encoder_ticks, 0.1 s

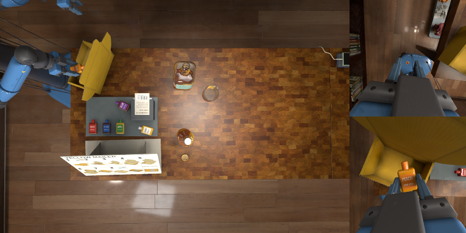R joints -34 -16 139 -15 -101 12, 360 -97 150, 44 -2 -90, 24 -96 14, 44. L joints 1 -15 136 1 -110 -1, 359 220 122, 20 -1 -98, 0 -100 1, 35. Torso joints 802. Base. Camera 845 -337 1175, 1 2 -100, 100 2 1
1663,1863,3634,1874,895,2187,44,2062,1882,3599,2055,796,2037,35,802,0,0,2048

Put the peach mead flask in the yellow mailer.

1645,1968,3527,1910,869,2434,34,2064,1883,3597,2056,796,2035,35,802,0,0,2048
